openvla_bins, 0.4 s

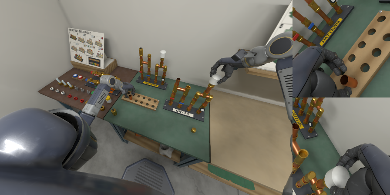R 354 -98 490, -1 63 78, -14 -77 62, 36, tips 16 21 124, 23 72 125, 6 72 125, -10 43 56, -22 42 51. L -127 -19 761, 0 63 78, -70 56 -45, 31, tips 15 -24 124, 24 -70 125, 6 -70 125, -10 -40 66, -22 -39 60. Base. Head 22 51. Camera 1446, 0 -63 -78

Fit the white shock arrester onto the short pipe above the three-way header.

128 133 134 128 128 128 57 128 128 128 128 128 128 128 128 128 128 128 128 128 128 128 128 133 134 128 128 128 83 128 128 128 128 128 128 128 128 128 128 128 128 128 128 128 128 128 128 128 128
